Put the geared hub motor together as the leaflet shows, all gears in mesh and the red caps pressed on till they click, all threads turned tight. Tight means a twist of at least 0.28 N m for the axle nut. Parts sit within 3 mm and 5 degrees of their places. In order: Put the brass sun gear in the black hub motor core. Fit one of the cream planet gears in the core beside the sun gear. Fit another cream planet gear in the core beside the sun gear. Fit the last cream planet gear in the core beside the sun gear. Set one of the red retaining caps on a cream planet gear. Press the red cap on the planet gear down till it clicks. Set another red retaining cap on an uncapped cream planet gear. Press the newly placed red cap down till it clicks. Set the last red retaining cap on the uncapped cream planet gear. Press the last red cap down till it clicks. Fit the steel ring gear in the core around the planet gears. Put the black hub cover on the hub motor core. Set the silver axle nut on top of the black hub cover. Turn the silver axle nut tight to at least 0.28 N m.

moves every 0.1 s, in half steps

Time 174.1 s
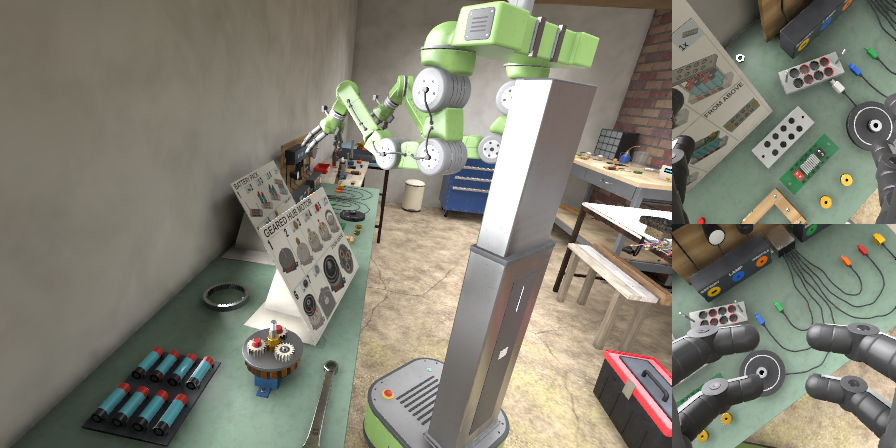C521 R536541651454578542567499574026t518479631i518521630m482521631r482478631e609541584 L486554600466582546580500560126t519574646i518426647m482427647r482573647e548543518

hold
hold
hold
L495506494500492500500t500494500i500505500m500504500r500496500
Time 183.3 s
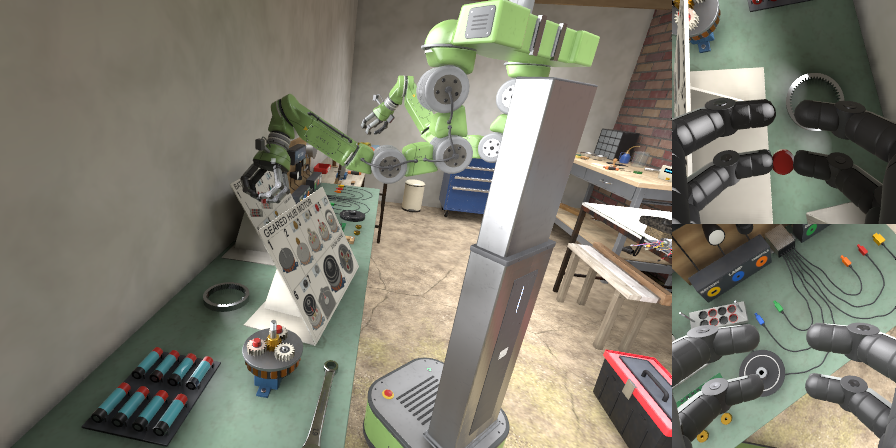C521 R536541651454578542567499574026t518479631i518521630m482521631r482478631e609541585 L456570457482585451406500535011t519513631i518487630m482486631r482514631e539546491

L520478392500480500500
L523482391500480500500
L528488391499480502500
L530490392497478500500r500495498
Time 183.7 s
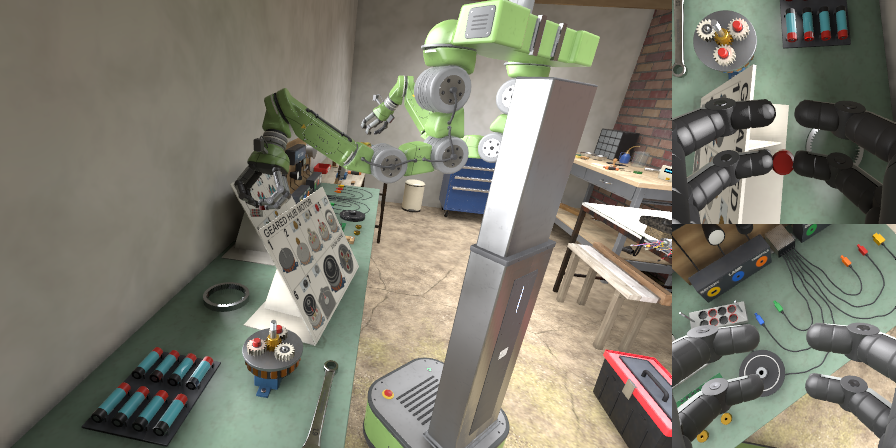C521 R536541651454578542567499574026t518479631i518521630m482521631r482478631e609541585 L461567434489585449402499521011t519513631i518487630m482486631r482514630e537544485

L533496392498478499500
L534502393500478500500m500506497
L539510396499478502500
L541514398499476502500
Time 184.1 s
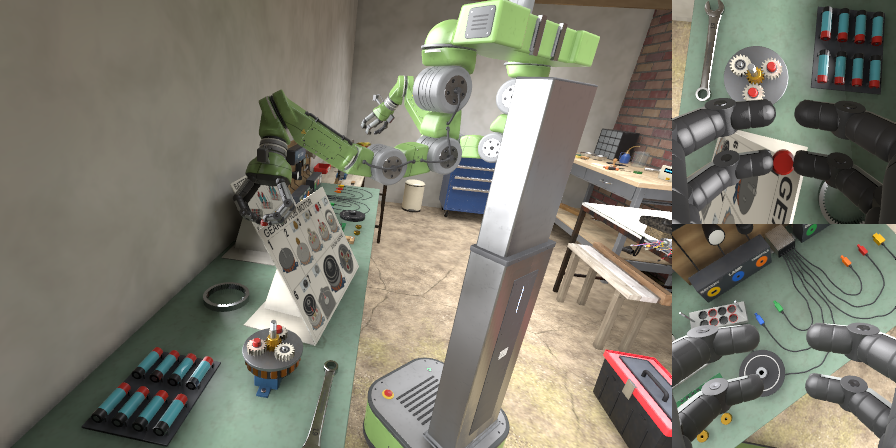C521 R536541651454578542567499574026t518479631i518521630m482521631r482478631e609541585 L468568412497585448400499504011t519513631i518487630m482486631r482514631e534544476

L544524400497476500500
L544534403498476499500
L547546410499478502500
L545558418499478502500
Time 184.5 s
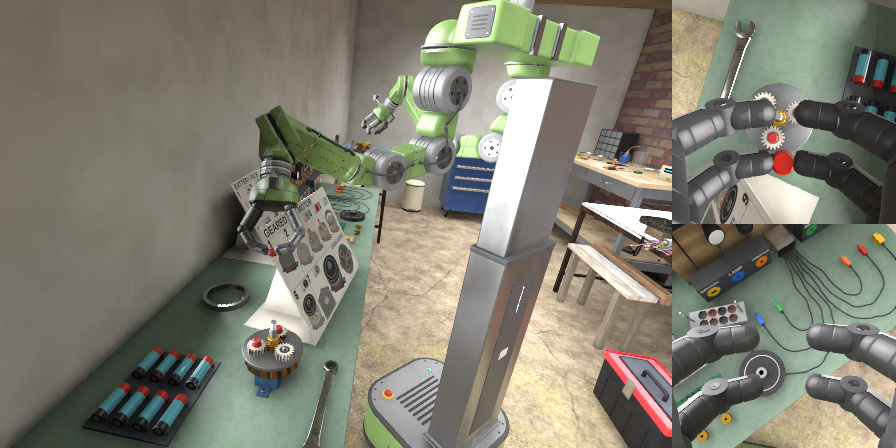C521 R536541651454578542567499574026t518479631i518521630m482521631r482478631e609541585 L477577392506585448401499487011t519513631i518487630m482486631r482514631e533545468

L544576433499480502500
L539588446499482502500
L530598460499486502500r500494498
L522602474500488500500m500507498
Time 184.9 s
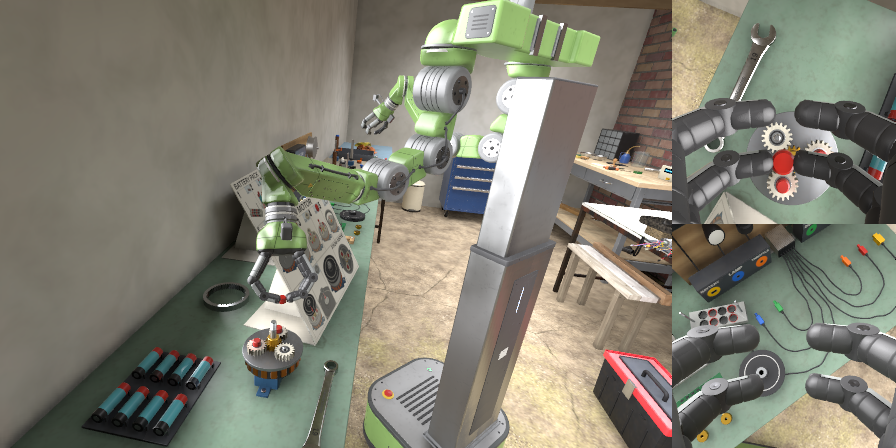C521 R536541651454578542567499574026t518479631i518521630m482521631r482478631e609541585 L484596381513586450403500475011t519513631i518487630m482486631r482514631e534551463

L515602487m500507497r500494497
L509592495497498500500
L507574500
L503550502499500502500
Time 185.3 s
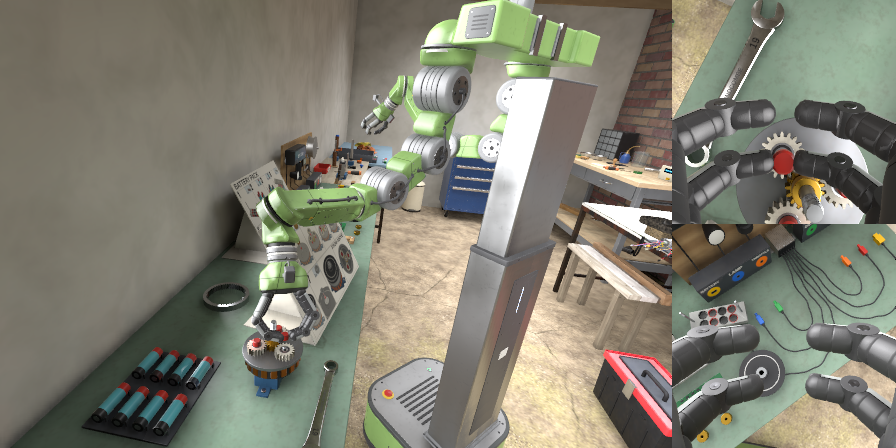C521 R536541651454578542567499574026t518479631i518521630m482521631r482478631e609541585 L486613380515585450404500472011t519513631i518487630m482486631r482514631e535556462

L502524501
hold
hold
hold
L503500502
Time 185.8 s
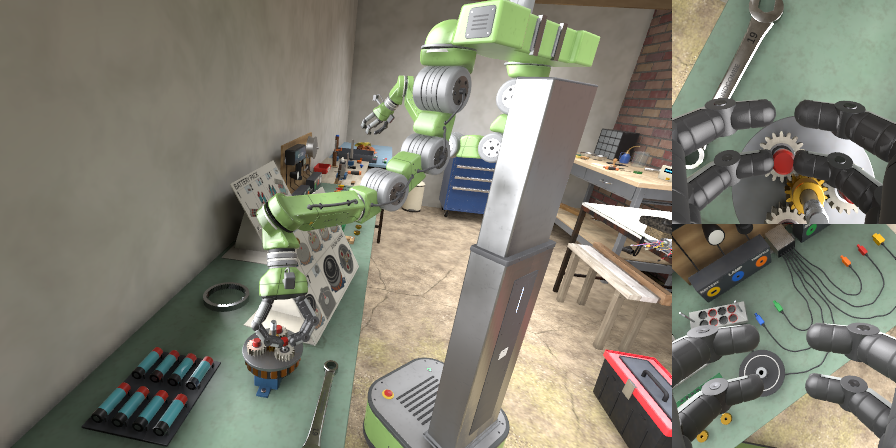C521 R536541651454578542567499574026t518479631i518521630m482521631r482478631e609541585 L486615380514585449404499472011t519513631i518487630m482486631r482514631e535557462

L504504501
L504508501r500493496
L503508500
L503508500
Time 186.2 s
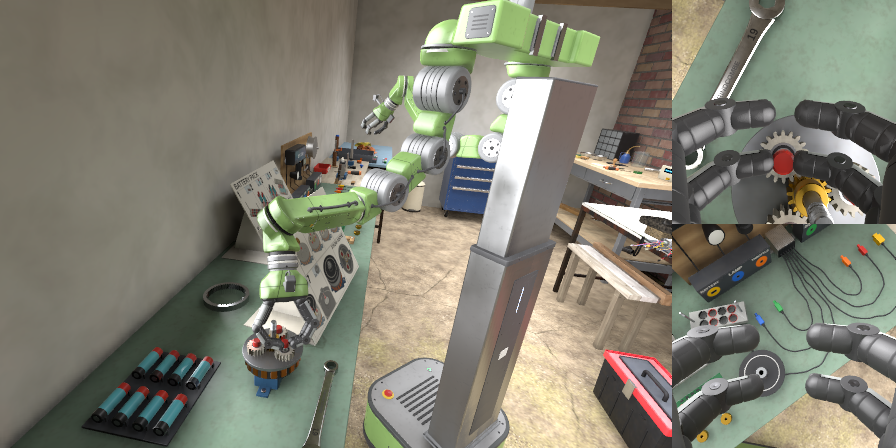C521 R536541651454578542567499574026t518479631i518521630m482521631r482478631e609541585 L486617380514585449404499472011t519513631i518487630m482486631r482514631e535557463

L503508500m500507496
L503510500
L503510500
L502506501
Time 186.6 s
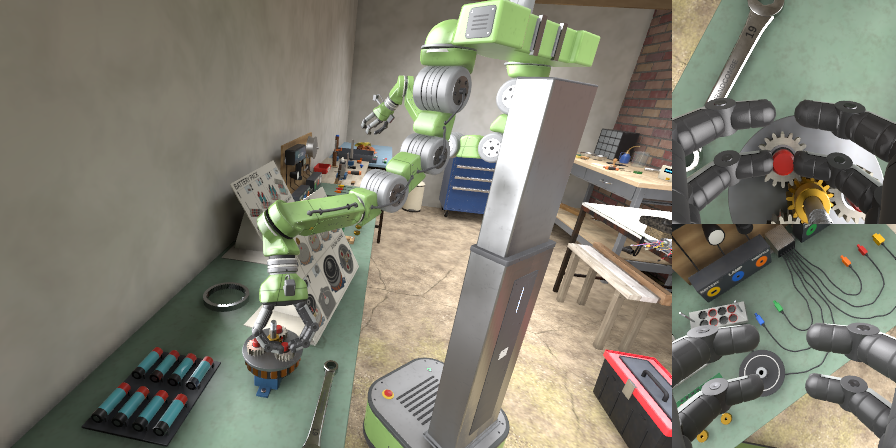C521 R536541651454578542567499574026t518479631i518521630m482521631r482478631e609541585 L486619380514585449404499472011t519513631i518487630m482487630r482513630e535558462

L503504502
hold
hold
L503498500
Lm500507497r500493498
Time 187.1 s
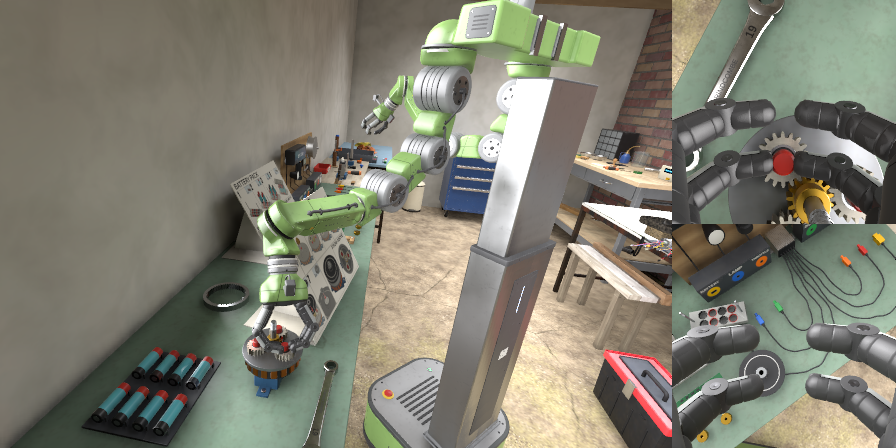C521 R536541651454578542567499574026t518479631i518521630m482521631r482478631e609541585 L486619380514585450404499472011t519513631i518487630m482487630r482513630e535558462

hold
L502500501
L503498500
Lm500507497
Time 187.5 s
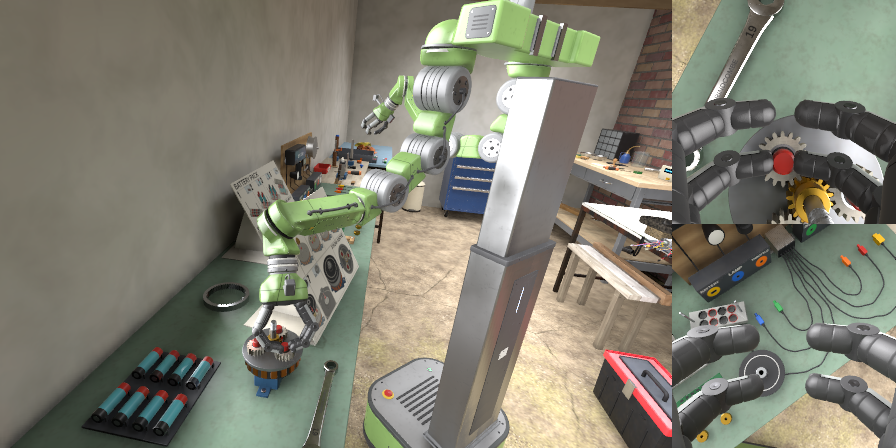C521 R536541651454578542567499574026t518479631i518521630m482521631r482478631e609541585 L486619380514585450404499472011t519513631i518487630m482487630r482514631e535558462

hold
hold
Lt500503500i500496500m500503498r500497497
Lt500508500i500491500m500497498r500503498
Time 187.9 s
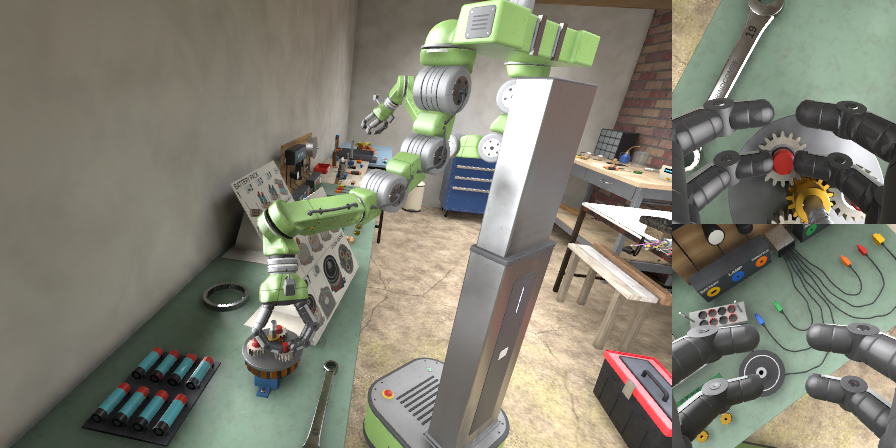C521 R536541651454578542567499574026t518479631i518521630m482521631r482478631e609541585 L486619380514585450404499472014t519515631i518485630m482486630r482514630e535558462

Li500492500m500496498r500504498
Lm500495499r500505499
Lm500495501r500505500
Lm500496502r500504502
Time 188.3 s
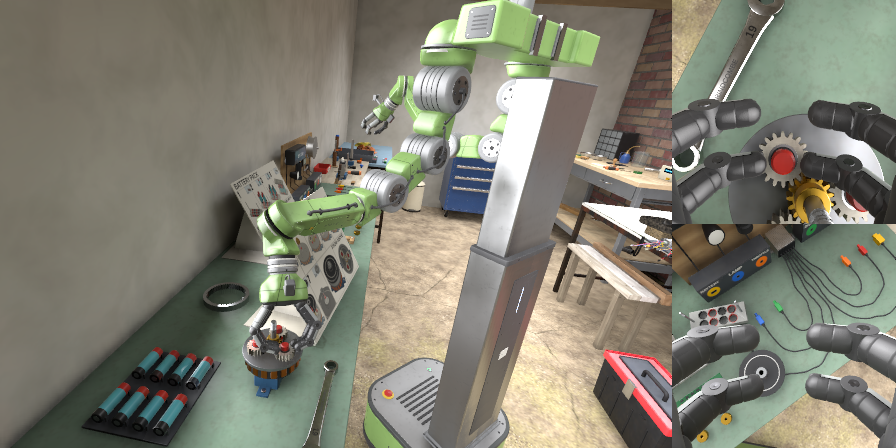C521 R536541651454578542567499574026t518479631i518521630m482521631r482478631e609541585 L486619380514585449404499472027t519521631i518478630m482481629r482520629e535558462

hold
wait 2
L503492500
L500484500
L490480497
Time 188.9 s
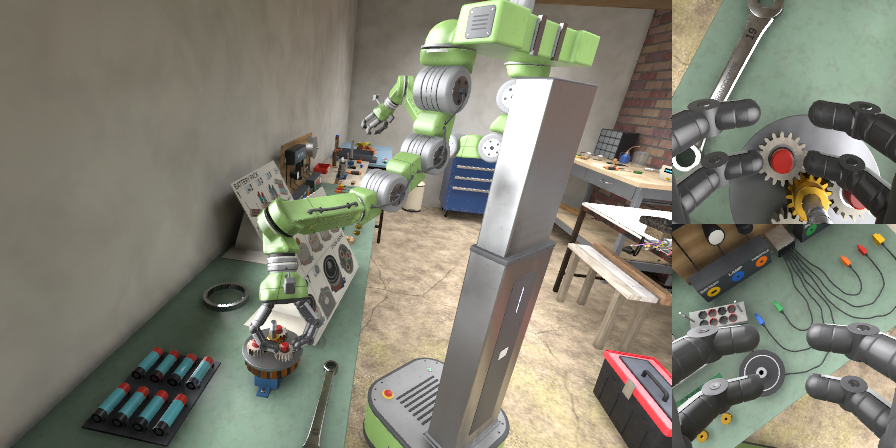C521 R536541651454578542567499574026t518479631i518521630m482521631r482478631e609541585 L486617380514585449404499472027t519521631i518478630m482479630r482521631e535557462

L480484493
L477490490501500498500
L482496491
hold
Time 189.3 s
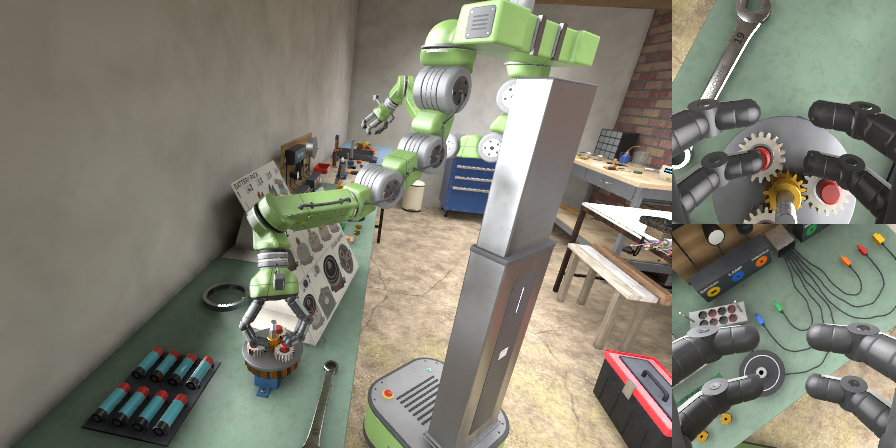C521 R536541651454578542567499574026t518479631i518521630m482521631r482478631e609541585 L481615378515585450404500472027t519521631i518478630m482479630r482521631e530554460

hold
hold
hold
hold
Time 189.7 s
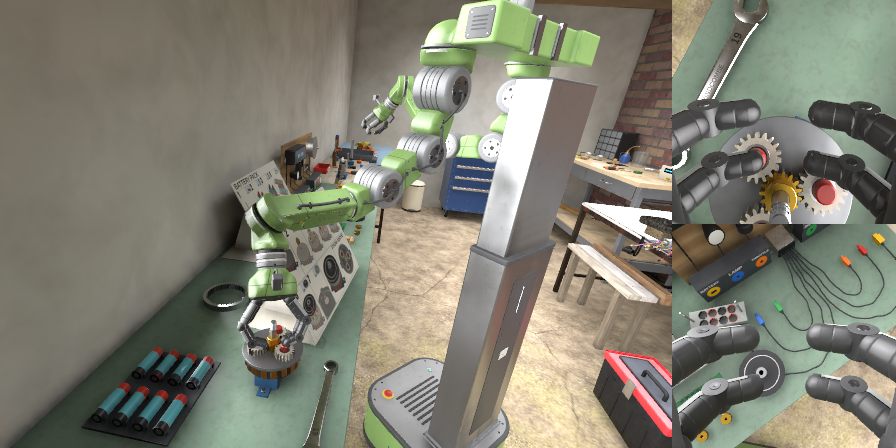C521 R536541651454578542567499574026t518479631i518521630m482521631r482478631e609541585 L481615378515585450404500472027t519521631i518478630m482479630r482521631e530554459

L501502498
L500506497
L501512498
L503518500
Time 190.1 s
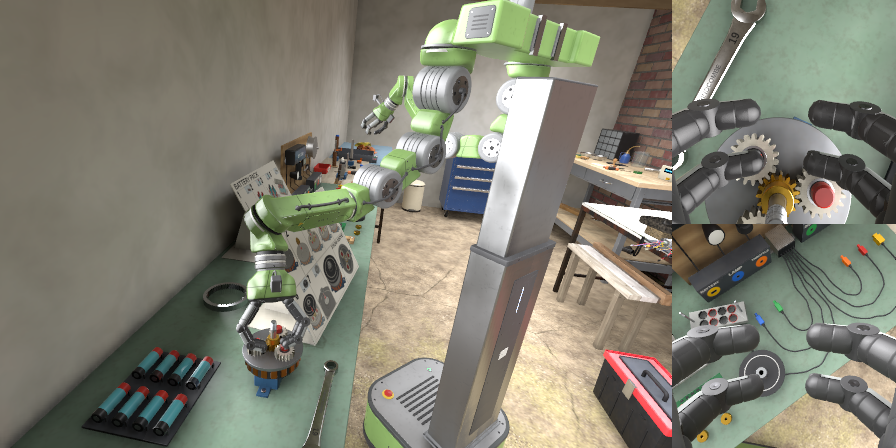C521 R536541651454578542567499574026t518479631i518521630m482521631r482478631e609541585 L480616378515585450404500472027t519521631i518478630m482480630r482521631e530554459

L506524502
L506530502m500497503
L506534502
L505536504m500495506
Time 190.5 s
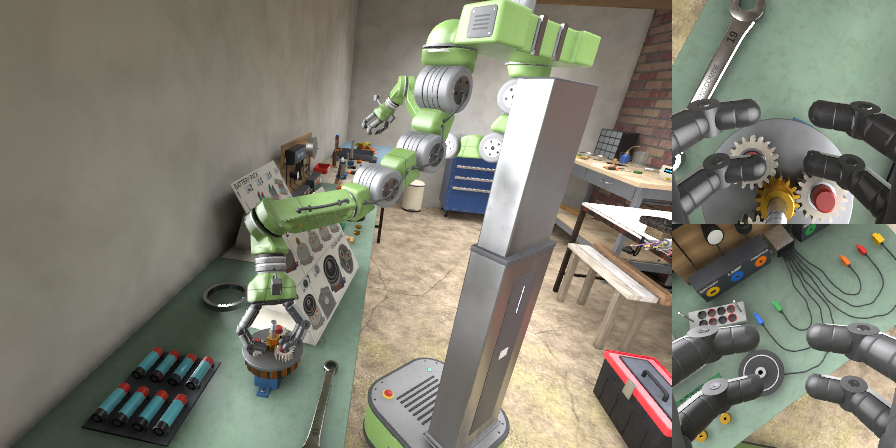C521 R536542651454578542567500574026t518479631i518521630m482521631r482478631e609541585 L481617377514585450404500472027t519521631i518478630m482482625r482521631e529554458

L505536504m500494508
Lm500493509
Lm500492510
Lm500492511
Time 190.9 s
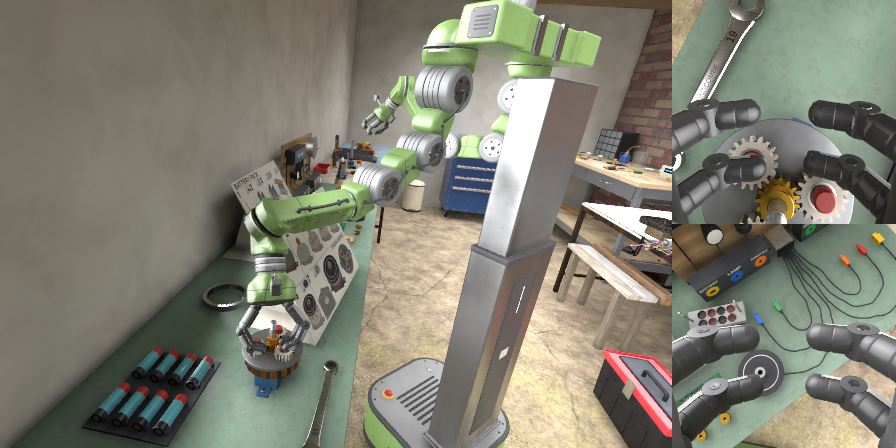C521 R537542651454578542567500574026t518479631i518521630m482521631r482478631e609541585 L481617377514585450404500473027t519521631i518478630m482481625r482521631e529554458

L505534504t500503500i500497500m500488512r500503500
L505530504t500509500i500492500m500480511r500509500
L508526503t500512504i500487505m500470514r500514505
L508518503t500513509i500484512m500466517r500517512
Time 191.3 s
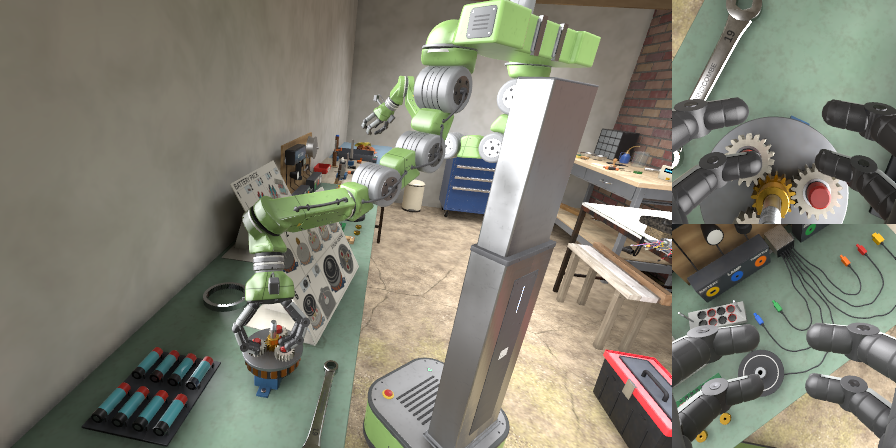C521 R536542651454578542567500574026t518479631i518521630m482521631r482478631e609541585 L479616378514586450404500473048t519532634i518468634m482478630r482532634e528553458

L510508503t500515514i500486513m500461518r500514513
L516504502t500515511i500482510m500455513r500517510
L520502500t500516506i500482505m500449506r500517505
L522496501t500516502i500482502m500441498r500518502
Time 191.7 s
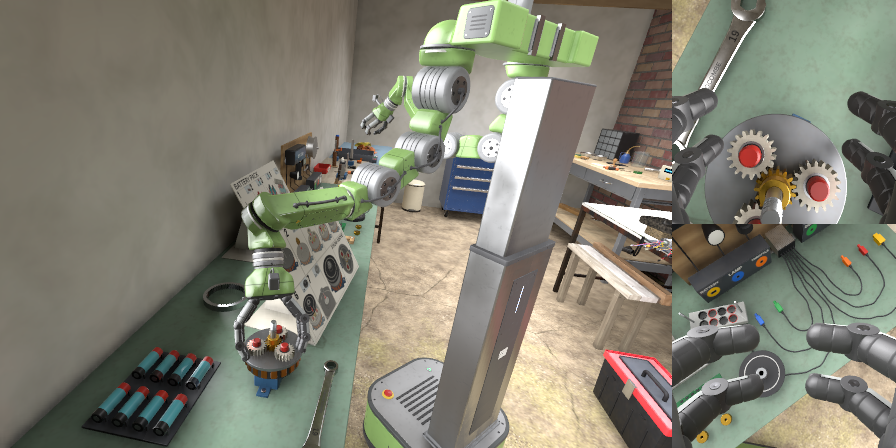C521 R535542650454578542567499574026t518479631i518521630m482521631r482478631e609541585 L481615378516586451404501472091t519552647i518445647m482436647r482554647e529553458

L504464498t500520500i500482500m500472495r500518500
L484440505499504502500t500517500i500483500m500495500r500517500
L466432512499506502500t500512500m500506504
L450438519498508499500t500506499
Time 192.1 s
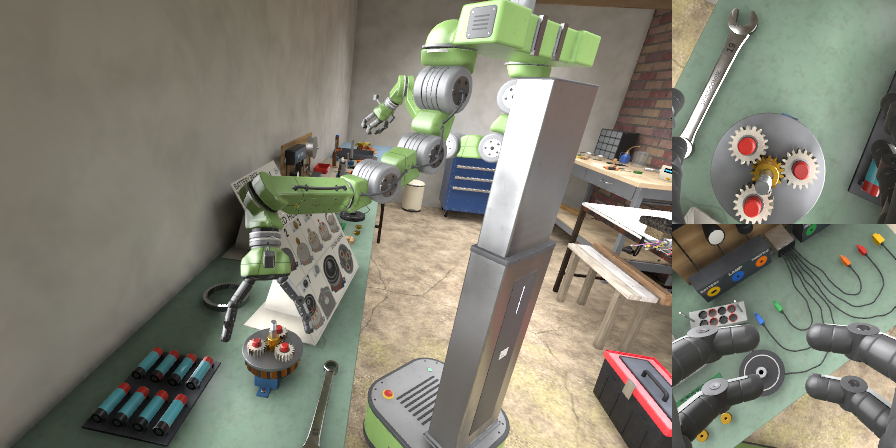C521 R536541651454578542567499574026t518479631i518521630m482521631r482478631e609541585 L476603379513585449403500475126t519573647i518426647m482423645r482574647e529551459

L437452522500508500500m500504502r500501500
L432466529500508500500
L430474535502510501500
L433486542502510501500
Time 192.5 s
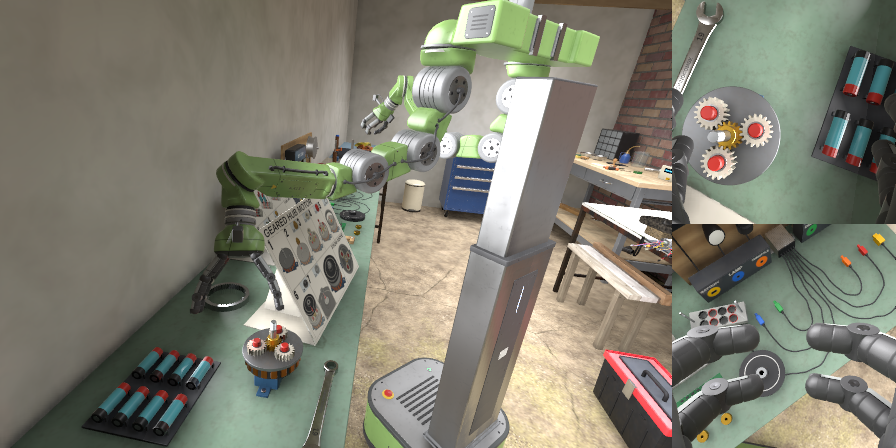C521 R536541650454578542567499574026t518479631i518521630m482521631r482478631e609541585 L461597386510585449402500481126t519574646i518426647m482426647r482574647e521545460

L435492548502508501500
L439500557500508500500
L444506560502508501500
L450512565502508501500
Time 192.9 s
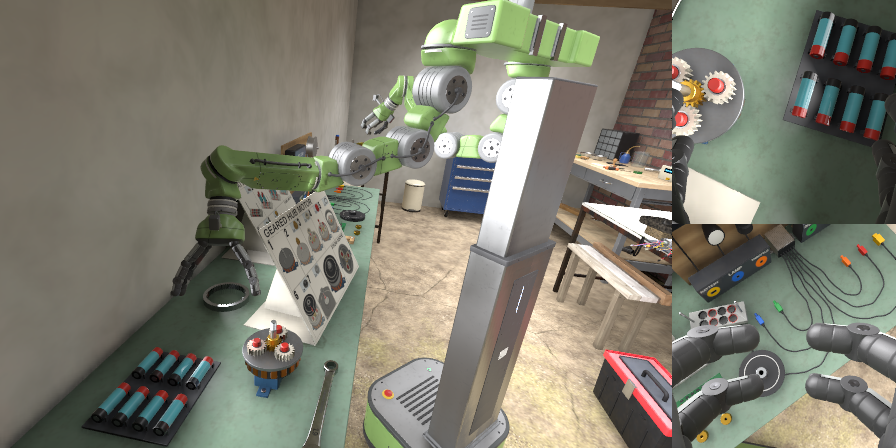C521 R536541651454578542567499574026t518479631i518521630m482521631r482478631e609541585 L447597398507586449401500487126t519574646i518426647m482426647r482574647e513542464

L456516567502508501500
L462520569502508501500
L465522572502506501500
L471524574502506501500
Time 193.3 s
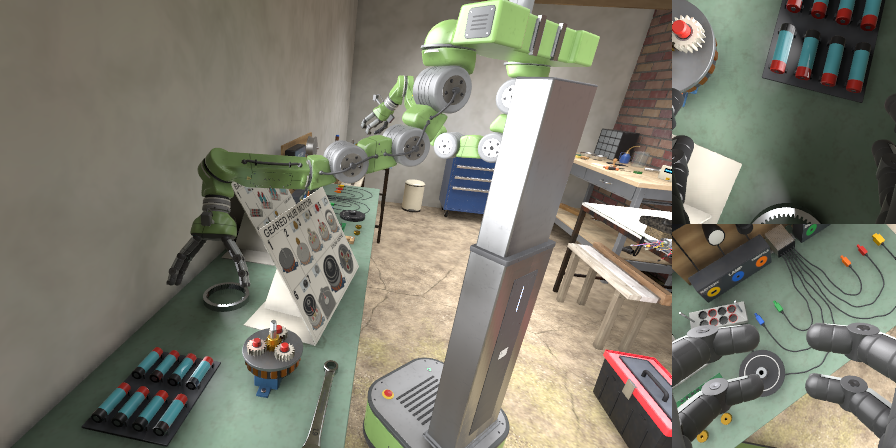C521 R536541651454578542567499574026t518479631i518521630m482521631r482478631e609541585 L439602413504586449400500492126t519574646i518426647m482426647r482574647e509542470

L477528576502506501500
L483530578502506501500
L486532577502506501500
L490534575
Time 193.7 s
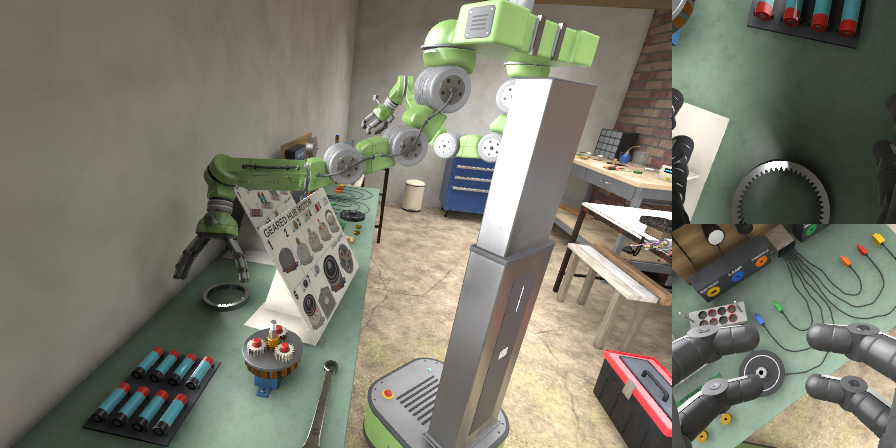C521 R536541651454578542567499574026t518479631i518521630m482521631r482478631e609541585 L434609429502586450400500496126t519574646i518426647m482426647r482574647e508545477

L494534574500504500500
L497540573500506500500
L501546571502506501500
L504554561502504501500
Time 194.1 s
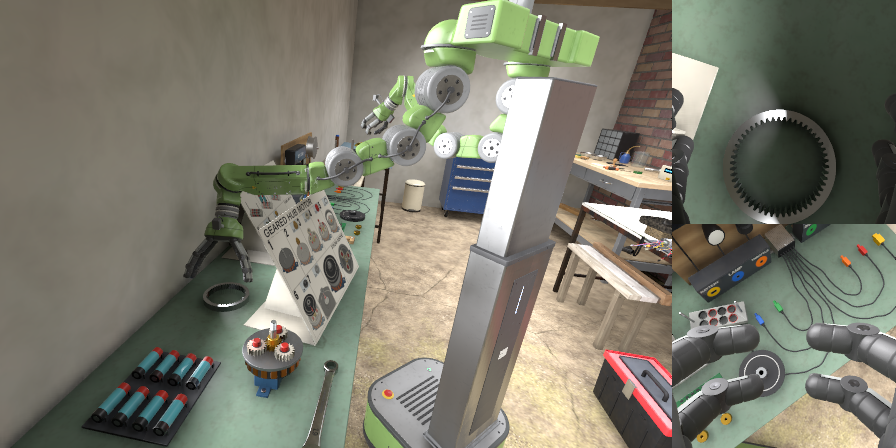C521 R536541651454578542567499574026t518479631i518521630m482521631r482478631e609541585 L433618444500586450400500499126t519574646i518426647m482426647r482574647e509548484

L505560549500504500500
L505554529
L504542511
L502522501
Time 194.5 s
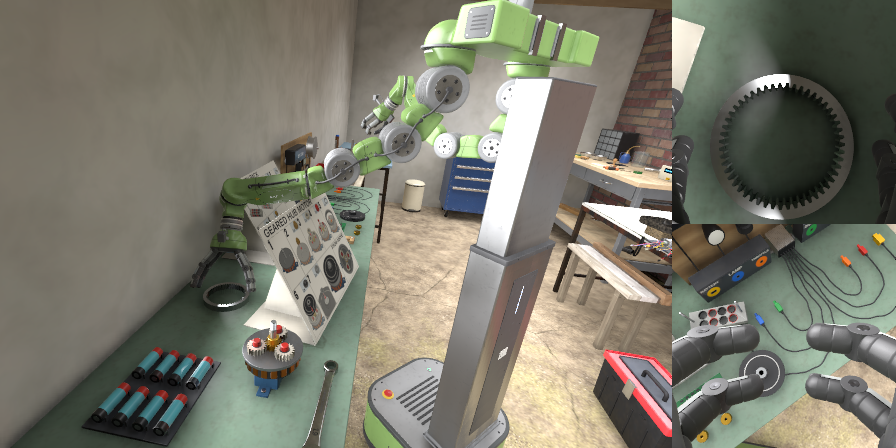C521 R536541651454578542567499574026t518479631i518521630m482521631r482478631e609541585 L434629450500586449400500501126t519574646i518426647m482426647r482574647e507550487

L503506500
L503498500502500501500
L506498499
hold
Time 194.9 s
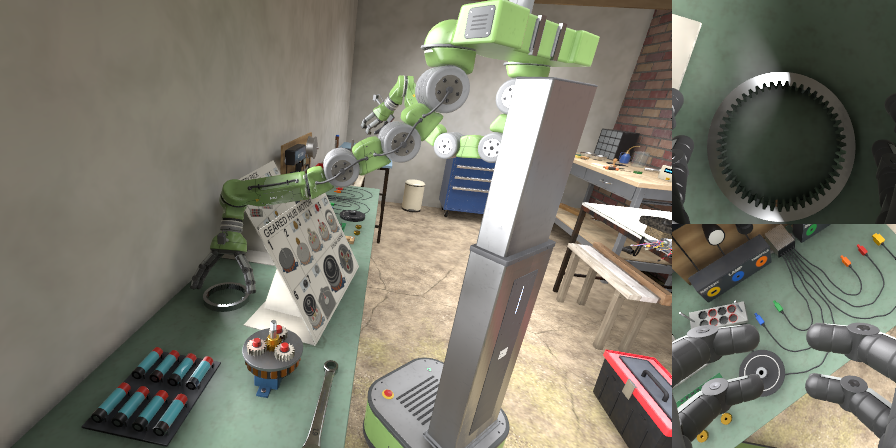C521 R536541651454578542567499574026t518479631i518521630m482521631r482478631e610541585 L433629450500586450400500501126t519574646i518426647m482426647r482574647e507550487

L506500499500494500500
L507506498499486502500
L505514496497486500500
L504522498498492499500
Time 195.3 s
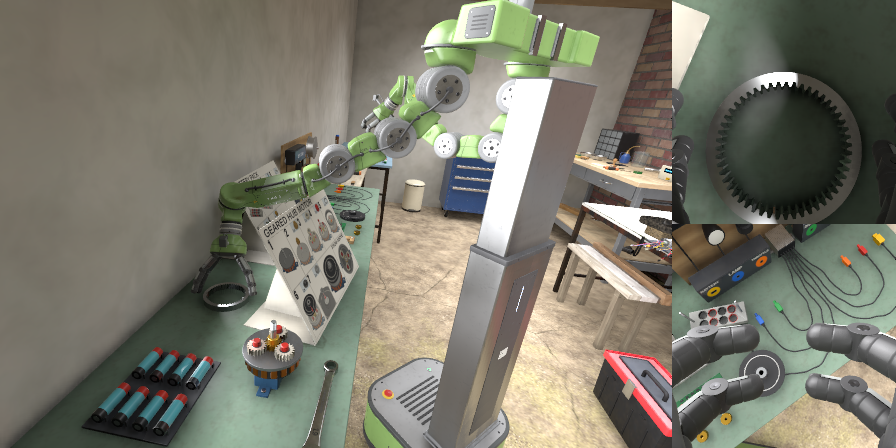C521 R536541651454578542567499574026t518479631i518521630m482521631r482478631e609541585 L434632449504586449400500493126t519574646i518426647m482426647r482574647e503548487

L503520500
L506516499
L506508499
hold
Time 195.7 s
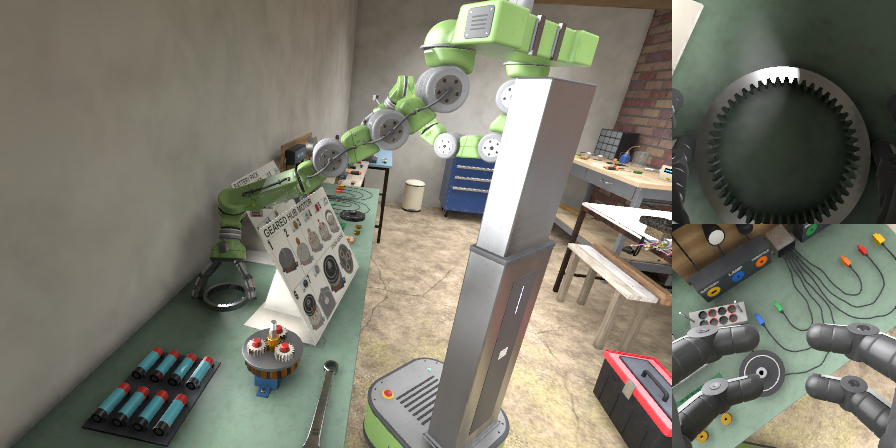C521 R536541651454578542567499574026t518479631i518521630m482521631r482478631e610541585 L434636449504586449400500492126t519574646i518426647m482426647r482574647e499544486

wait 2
L504496501
hold
Lt500493501i500506500m500506500r500494500
Lt500488501i500512500m500511500r500489500
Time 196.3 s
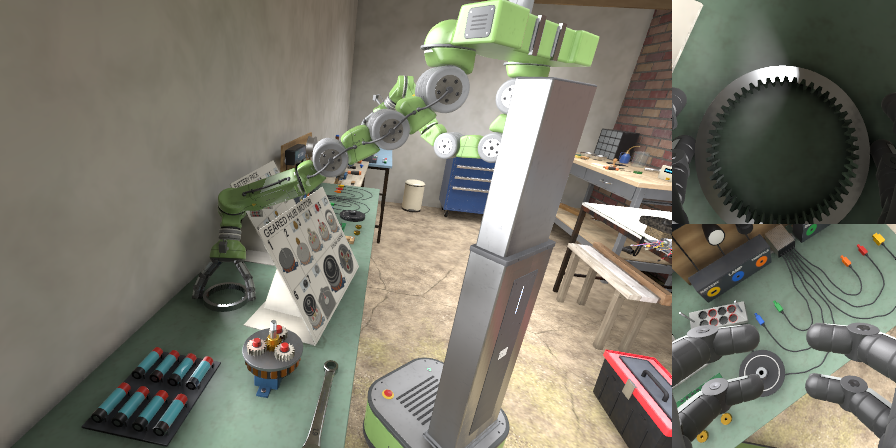C521 R536541651454578542567499574026t518479631i518521630m482521631r482478631e609541585 L434635449504586449400500492124t519570647i518430647m482430647r482571647e499543486

Lt500488500i500511500m500511500r500489500
Lt500492499i500510499m500501500r500488500
Lt500495499i500503499m500497500r500500501
Lt500496500i500504500r500501501
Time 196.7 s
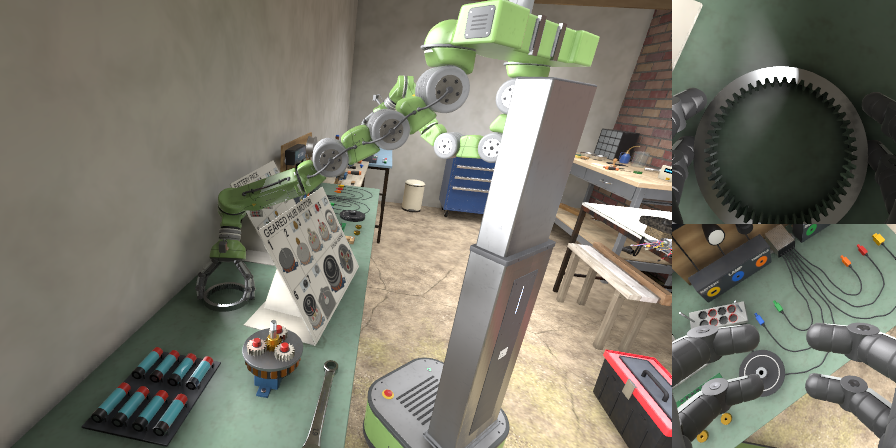C521 R536541651454578542567499574026t518479631i518521630m482521631r482478631e609541585 L434635449504586449400500492101t519558646i518441646m482430646r482567646e499543486

Lt500504501i500505501m500510502r500491502
Lt500492502i500523501m500529503r500472502
Lt500478502i500540497m500547501r500453499
Lt500468499i500547491m500558496r500441494
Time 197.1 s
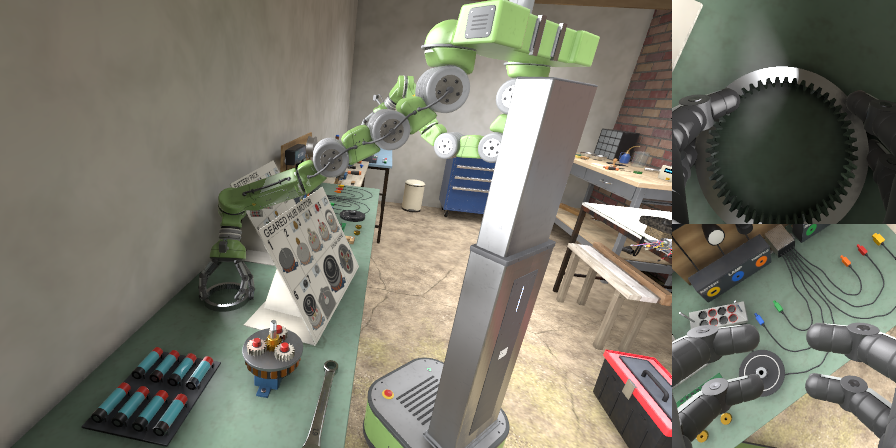C521 R536541651454578542567499574026t518479631i518521630m482521631r482478631e609541585 L434635449504586449400500492057t519543649i518471646m482433647r482565647e499544486

Li500532492m500558496
Lt500491499i500511498m500556497r500444495
Lt500529500i500458506m500515500r500488500
Lt500529500i500452506m500513500r500490500
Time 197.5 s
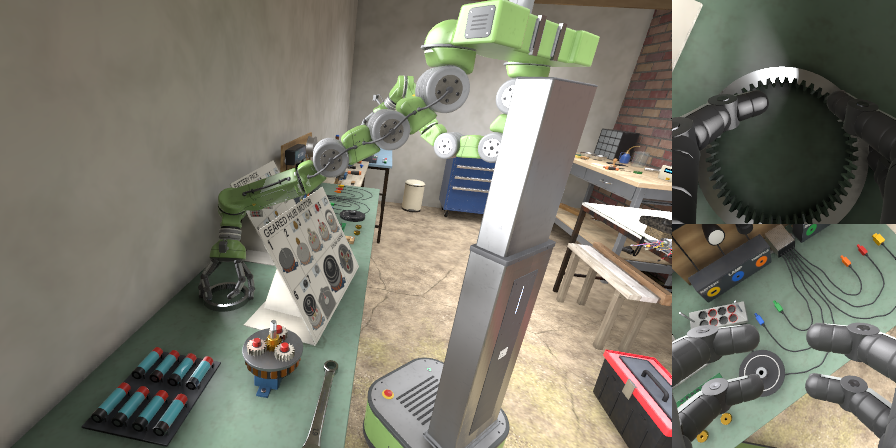C521 R536541651454578542567499574026t518479631i518521630m482521631r482478631e609541585 L434635449504586449400500492059t519545649i518470648m482434646r482566645e499544486

Lm500515500r500487500
Lt500506498i500477499m500518501r500485501
Li500481498m500522502r500485501
Li500479498m500525502r500484502
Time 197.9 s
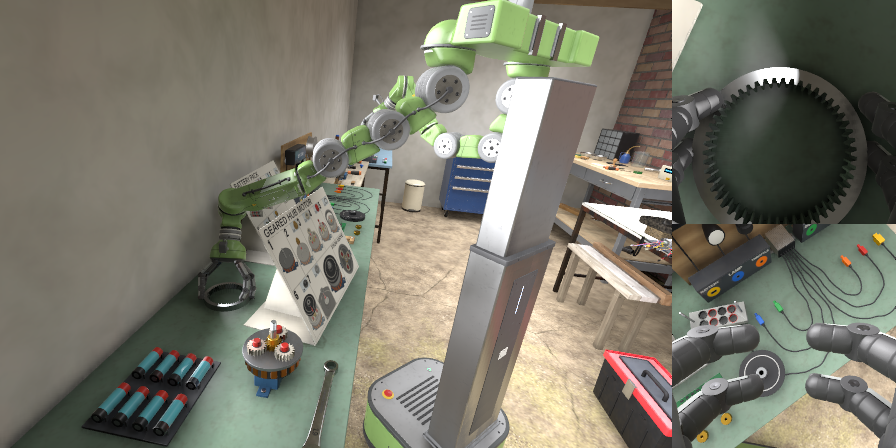C521 R536541651454578542567499574026t518479631i518521630m482521631r482478631e609541585 L434636449504586449400500492094t519557647i518446647m482432644r482565644e499544486

Li500483497m500527502r500482502
Li500498499m500527502r500479502
Li500504501m500529502r500477503
Li500506501m500530502r500475503
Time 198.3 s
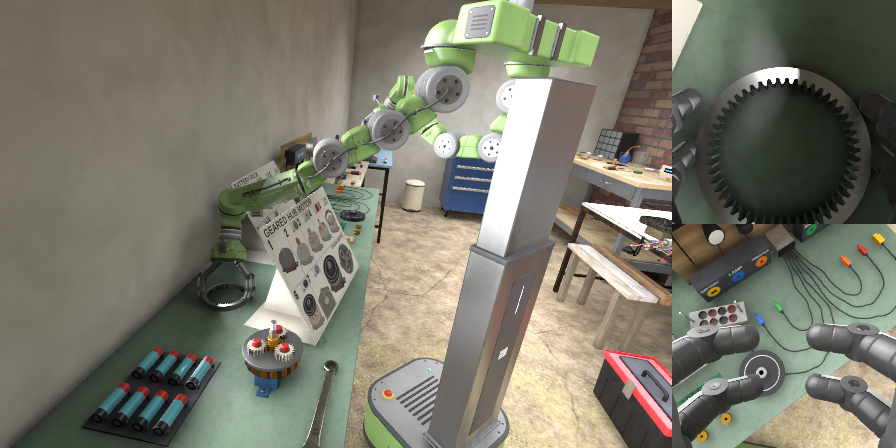C521 R536541651454578542567499574026t518479631i518521630m482521631r482478631e609541585 L434636449504586449400500492101t519557646i518441646m482434644r482566644e499544486

Li500504501m500532502r500473503
Lm500533502r500471503
Lm500535502r500469503
Lm500536502r500466503
Lm500537502r500464503
Lm500539501r500462502
Lm500540501r500460502
Lm500542501r500458502
Lm500543500r500456501
Lm500545500r500454501
Lm500546499r500452500
Lm500548499r500451500
Lm500549498r500449499
hold
hold
Lr500449498
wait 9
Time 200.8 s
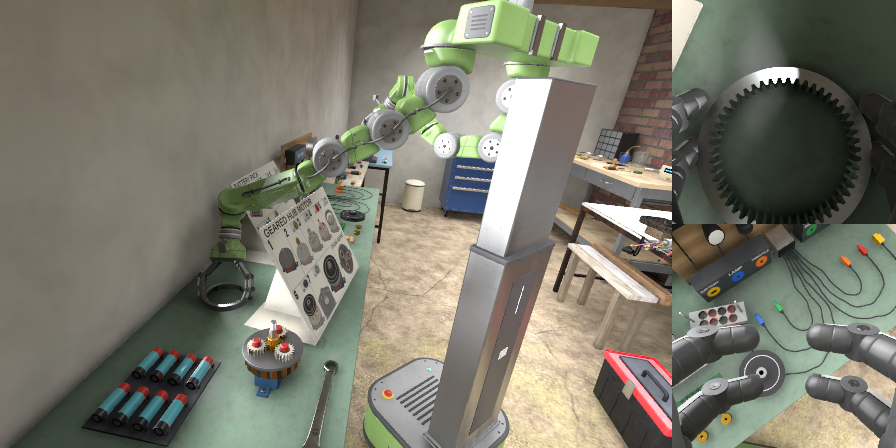C521 R536541651454578542567499574026t518479631i518521630m482521631r482478631e610541585 L434636449504586449400500492098t519557646i518443647m482436645r482566645e499543486

hold
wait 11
L506488499
L505476496
L501446483
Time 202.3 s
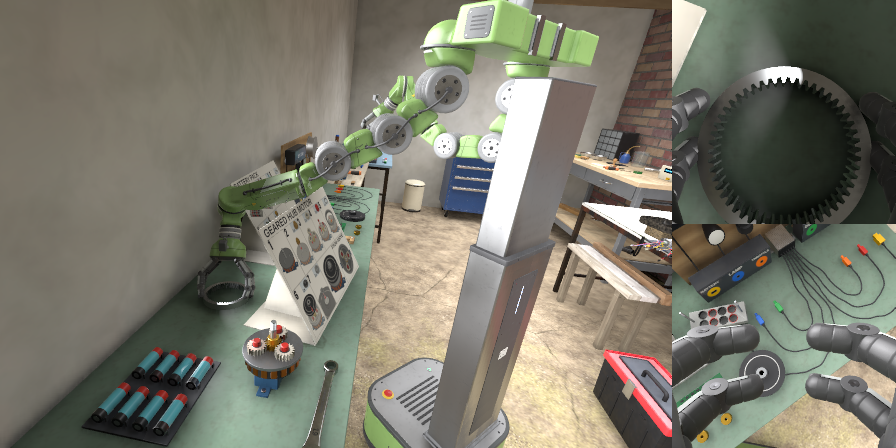C521 R535542651454578542567499574026t518479631i518521630m482521631r482478631e610541585 L434633449504586449400501493098t519557646i518443647m482435645r482566645e501545486

L498420466500504503500
L499406449500508503500
L503406437500510500500
L501406430500510500500
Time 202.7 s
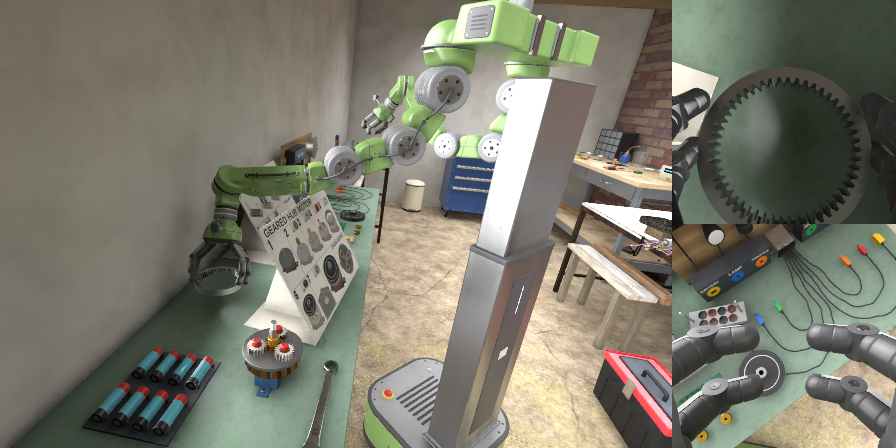C521 R536541651454578542567499574026t518479631i518521630m482521631r482478631e610541585 L433615437500586449400500499098t519557646i518443647m482435645r482566645e508548483

L504412425500512500500
L508416423500514500500
L517418422498516499500
L526422419498518499500
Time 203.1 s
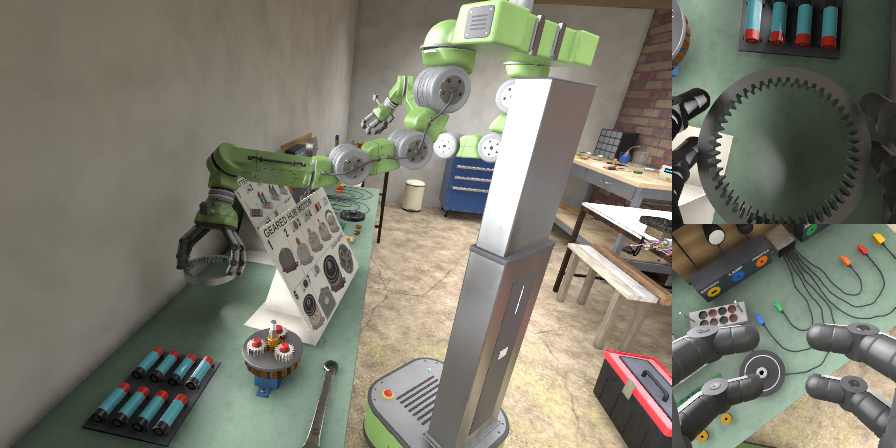C521 R535541650454578542567499574026t518479631i518521630m482521631r482478631e609541585 L435598421495586449400500510098t519557646i518443647m482435645r482566645e512545476

Re497502500 L536430417500520500500e528486466
L547442415499522502500
L559454414499522502500
L572476419500524500500
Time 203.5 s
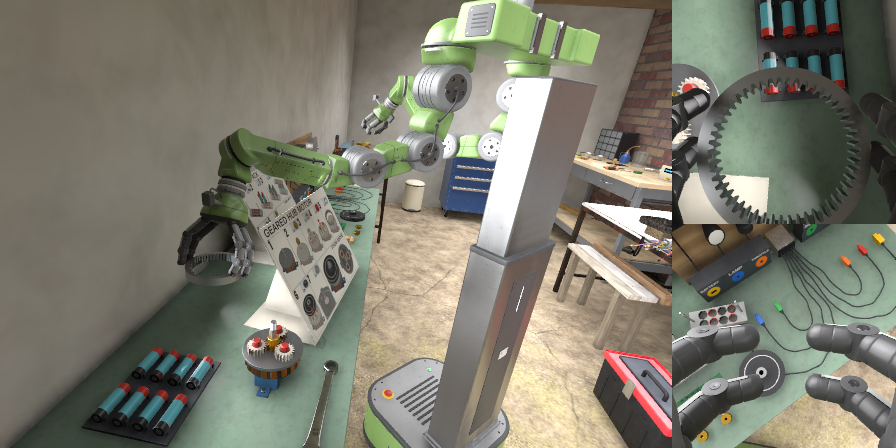C521 R536541651454578542567499574026t518479631i518521630m482521631r482478631e609542585 L445588403486586451403499526098t519557646i518443647m482435645r482566645e521545469

L580492425500524500500
L590516438500524500500
L591530447500522500500
L590550458500518500500
